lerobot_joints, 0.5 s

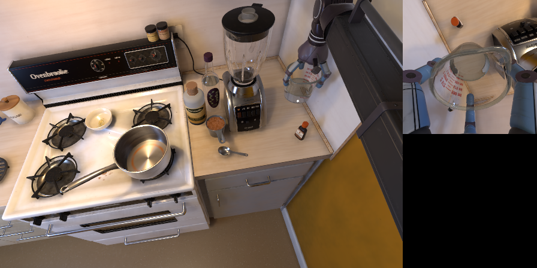R joints 12 240 246 0 -86 -53, 974 -196 1147, 7 -1 -100, 75 66 5, 104, tips 0 -62 147, 53 32 147, -49 29 147. Torso joints 913. Camera 425 186 1685, 57 1 -82, -13 -99 -11
{"j1.pos": 12.0, "j2.pos": 239.7, "j3.pos": 246.0, "j4.pos": 0.1, "j5.pos": -85.7, "j6.pos": -53.5, "grip.pos": 73, "thumb_x.pos": 0.0, "thumb_y.pos": -61.6, "thumb_z.pos": 146.7, "index_x.pos": 53.0, "index_y.pos": 31.6, "index_z.pos": 146.9, "middle_x.pos": -48.7, "middle_y.pos": 29.2, "middle_z.pos": 146.9, "t1.pos": 913.3}

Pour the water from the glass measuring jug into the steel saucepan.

{"j1.pos": 7.7, "j2.pos": 185.2, "j3.pos": 191.3, "j4.pos": -0.2, "j5.pos": -85.8, "j6.pos": -49.2, "grip.pos": 63, "thumb_x.pos": 0.0, "thumb_y.pos": -25.5, "thumb_z.pos": 142.2, "index_x.pos": 6.7, "index_y.pos": -0.9, "index_z.pos": 132.9, "middle_x.pos": -3.5, "middle_y.pos": 1.9, "middle_z.pos": 132.0, "t1.pos": 913.7}
